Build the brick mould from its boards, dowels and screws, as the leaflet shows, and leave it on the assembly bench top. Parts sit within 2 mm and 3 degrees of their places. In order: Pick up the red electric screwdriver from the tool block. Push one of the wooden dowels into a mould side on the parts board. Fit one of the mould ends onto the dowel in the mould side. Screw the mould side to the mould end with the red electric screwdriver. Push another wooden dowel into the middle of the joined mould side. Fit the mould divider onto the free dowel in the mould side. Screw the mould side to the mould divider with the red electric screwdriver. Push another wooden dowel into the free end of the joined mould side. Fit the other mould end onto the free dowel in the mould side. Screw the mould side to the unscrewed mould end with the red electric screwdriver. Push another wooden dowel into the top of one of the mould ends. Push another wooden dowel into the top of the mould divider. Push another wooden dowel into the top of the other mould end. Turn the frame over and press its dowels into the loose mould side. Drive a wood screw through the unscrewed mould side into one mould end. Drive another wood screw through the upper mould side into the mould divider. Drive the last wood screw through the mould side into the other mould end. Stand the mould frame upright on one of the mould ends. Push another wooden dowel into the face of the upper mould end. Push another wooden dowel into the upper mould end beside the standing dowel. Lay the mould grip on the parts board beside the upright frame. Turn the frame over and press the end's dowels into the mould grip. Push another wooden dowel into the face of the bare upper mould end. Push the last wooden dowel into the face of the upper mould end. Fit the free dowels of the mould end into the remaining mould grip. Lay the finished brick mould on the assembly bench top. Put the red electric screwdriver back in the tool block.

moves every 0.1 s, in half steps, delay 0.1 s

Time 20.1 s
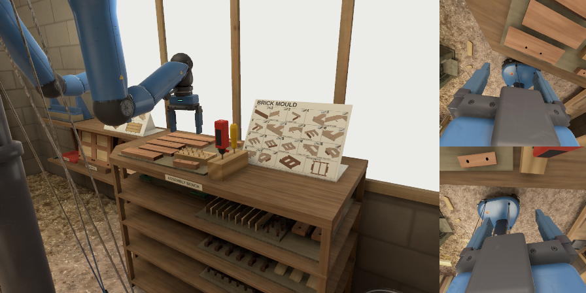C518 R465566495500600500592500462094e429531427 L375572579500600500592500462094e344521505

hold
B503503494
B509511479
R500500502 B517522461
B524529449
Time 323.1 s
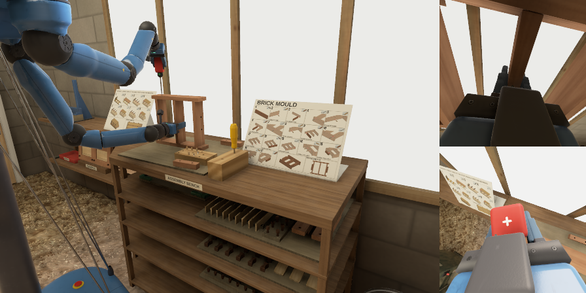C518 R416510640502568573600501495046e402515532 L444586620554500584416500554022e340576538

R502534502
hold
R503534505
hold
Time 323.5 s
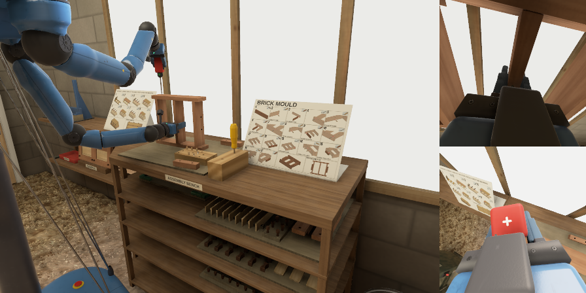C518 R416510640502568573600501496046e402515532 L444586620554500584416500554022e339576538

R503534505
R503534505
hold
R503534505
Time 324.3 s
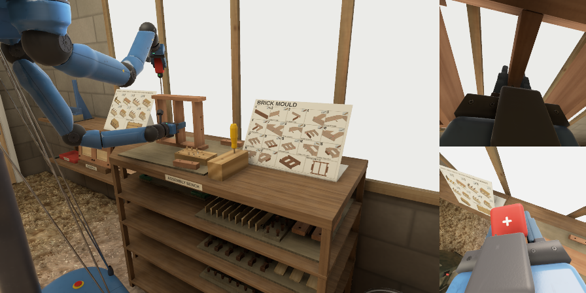C518 R416511640502568573600501496046e402516532 L444586620554500584416500554022e339576538

R503534505
hold
hold
R503534505
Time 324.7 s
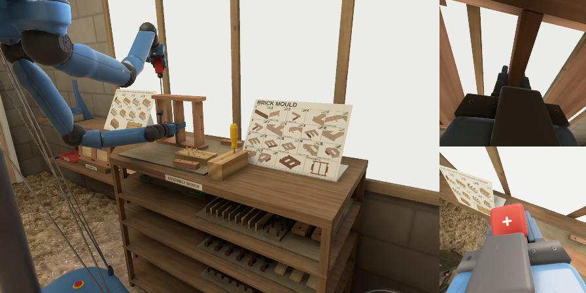C518 R416511640502568573600501496046e402516532 L443586620554500584416500554022e339576538

hold
hold
R503534505
hold
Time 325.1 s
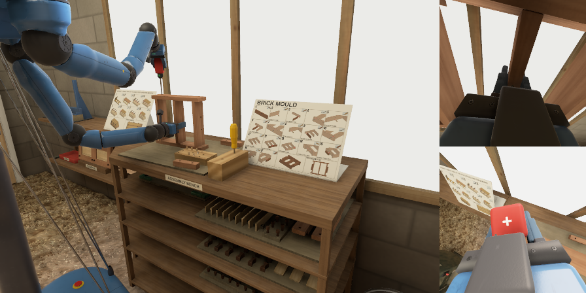C518 R416511640502568573600501496046e402516532 L443586620554500584416500554022e339576538

hold
hold
R503534505
hold
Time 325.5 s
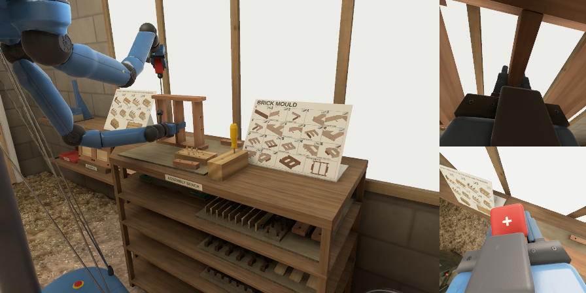C518 R416511640502568573600501496046e402516532 L443586620554500584416500554022e339576538

R503534505
hold
R503534505
hold
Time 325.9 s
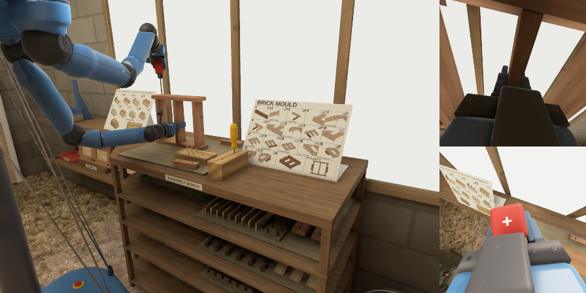C518 R416511640502568573600501496046e402516532 L443586620554500584416500554022e339576538

R503534505
hold
R503534505
hold
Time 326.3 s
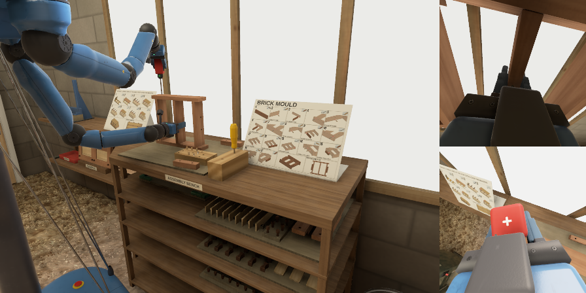C518 R416512640502568573600501496046e402517532 L443586620554500584416500554022e339576538

R503536505
hold
hold
hold
R503538507
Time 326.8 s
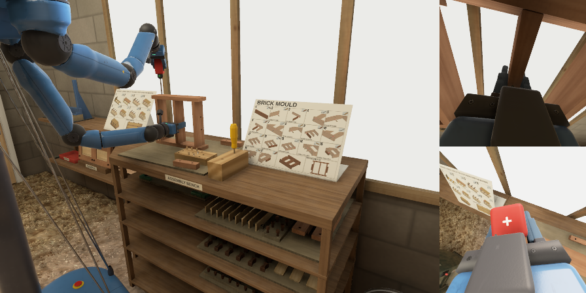C518 R416512639502568574600501497046e402517532 L443586620555500584416500555022e339576538

hold
hold
hold
hold
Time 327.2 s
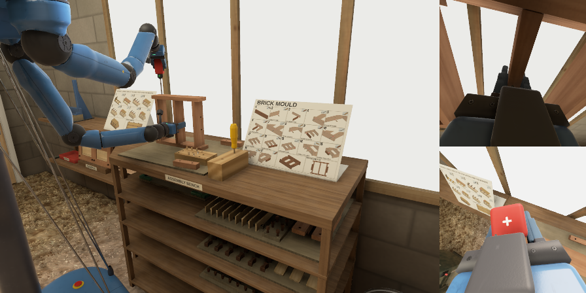C518 R416512640502568574600501497046e402517532 L443586620555500584416500555022e339576538

hold
hold
hold
hold
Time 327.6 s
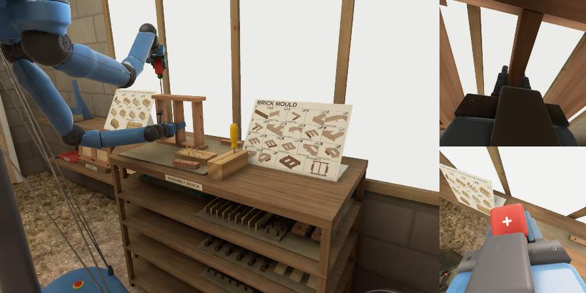C518 R416512640502568574600501497046e402517532 L443586620555500584416500555022e339576538

hold
hold
hold
hold
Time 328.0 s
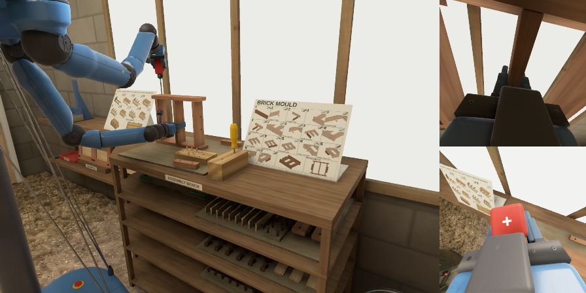C518 R416512640502568574600501497046e402517532 L443586620555500584416500555022e339576538

hold
R503518507
R503498505
R503474503
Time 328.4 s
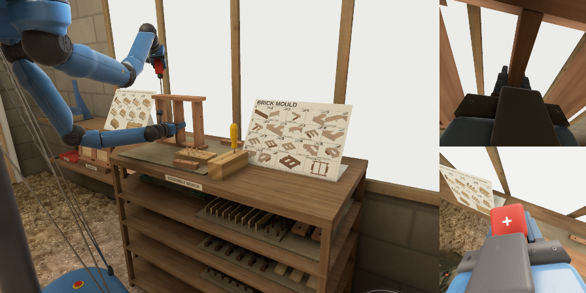C518 R416511640503569572600501495046e402515532 L443586620555500584416500555022e339576538

R506454493
R517458461500506500500
R530482429500510500500
R540500408498512500500
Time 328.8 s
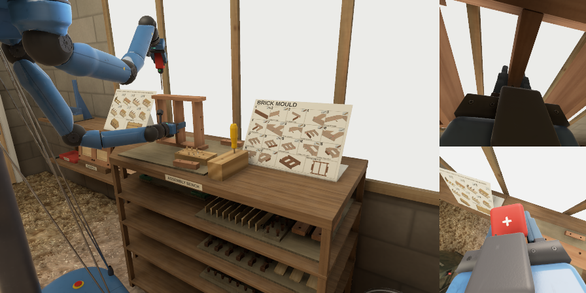C518 R420505632506569572600501491046e403517532 L443586620554500584416500554022e339576538

R546508400498514500500
R549520398498514500500
R550532400498514500500
R551546407498516500500
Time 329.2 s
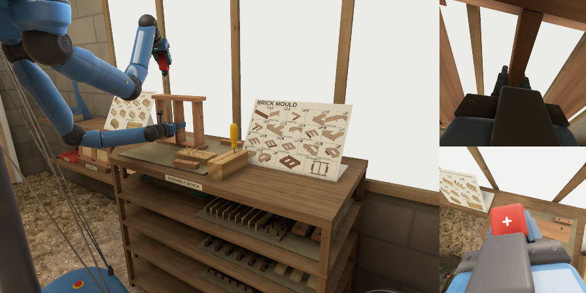C518 R430509611514570570598501480046e408532524 L443586620554500584416500554022e339576538

R552558413498516500500
R551564417498516500500
R550566419498514500500
R550566419500514500500
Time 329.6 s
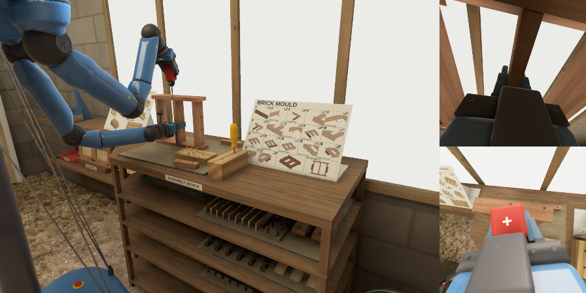C518 R442522593522571567595500469046e412547512 L443586620554500584416500554022e339576538

R551566417500514500500
R549566416498516500500
R548566418498516500500
R550566419500514500500
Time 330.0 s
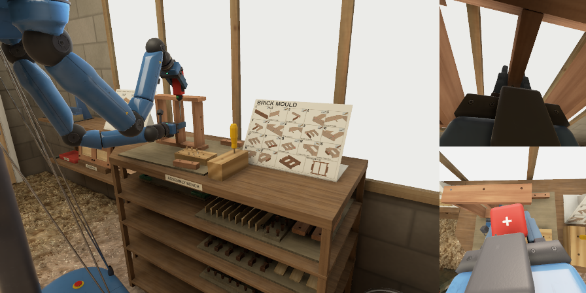C518 R453537575529571564591500459046e413561497 L443586620554500584416500554022e339576538

R550566421500514500500
R548564420500514498500
R545562424500514498500
R535558442500512500500
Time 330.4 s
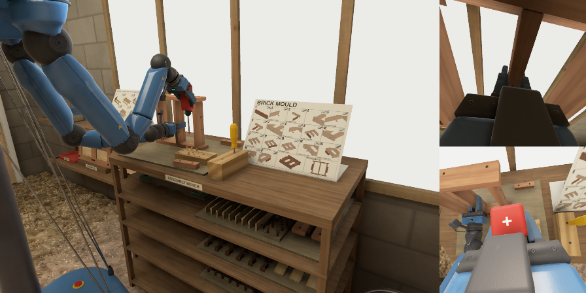C518 R464551557536570562586500449046e411571480 L443586620554500584416500554022e339576538

R522554464500508500500
R510550482
R504546493
R498528500
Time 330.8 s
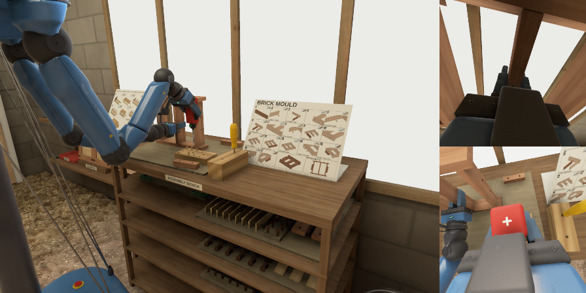C518 R467563552539570560584500446046e406575472 L443586620554500584416500554022e339576538

R498508500
hold
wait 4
R500498502
hold
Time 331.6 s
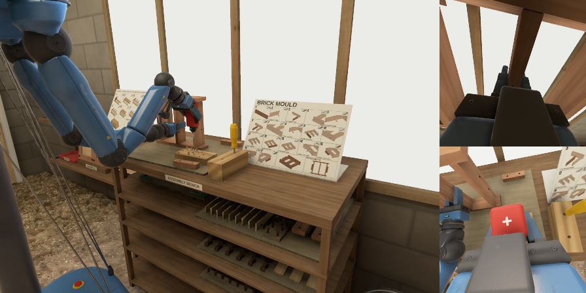C518 R467564552538570560584500446046e405575471 L443586620554500584416500554022e339576538

R500500502
hold
R500498500
R498498500
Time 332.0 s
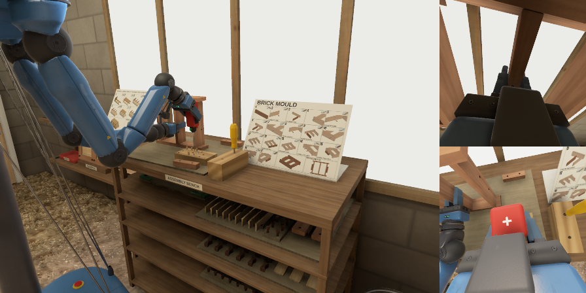C518 R467564553538570560584500446046e405575471 L443586620554500584416500554022e339576538

R496504499
R492510498
R494510499
R498508498
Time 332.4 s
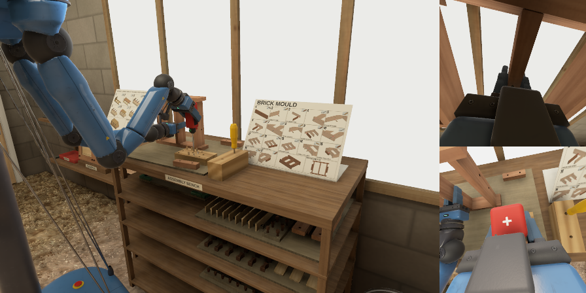C518 R466566552539570560584500446046e404576470 L443586620554500584416500554022e339576538

R500508498
R500508500
R500508500
R498506500
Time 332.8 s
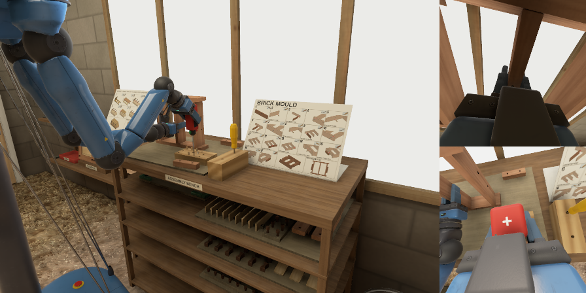C518 R466568552539570560584500446046e403577469 L443586620554500584416500554022e339576538

hold
R500508500
hold
hold
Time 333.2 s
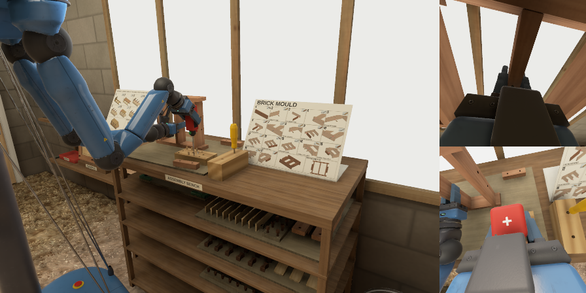C518 R466568552539570561584500446046e403577469 L443586620554500584416500554022e339576538

hold
hold
hold
hold
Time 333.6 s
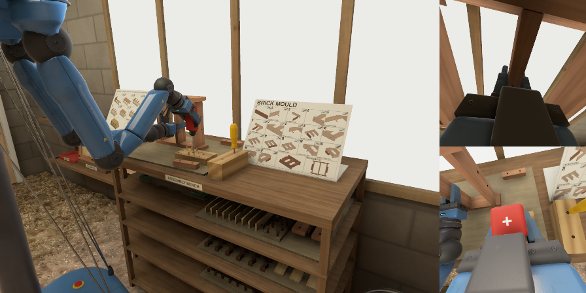C518 R466568552539570561584500446046e403577469 L443586620554500584416500554022e339576538

hold
hold
hold
hold
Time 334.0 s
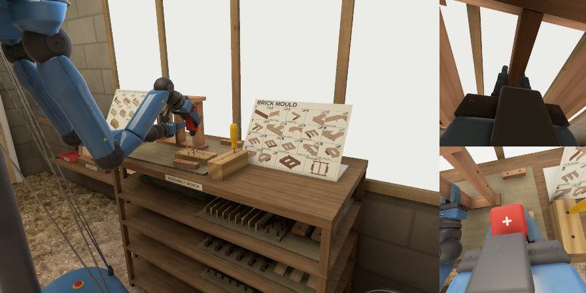C518 R466568552539570560584500446046e403577469 L443586620554500584416500554022e339576538

hold
hold
hold
hold
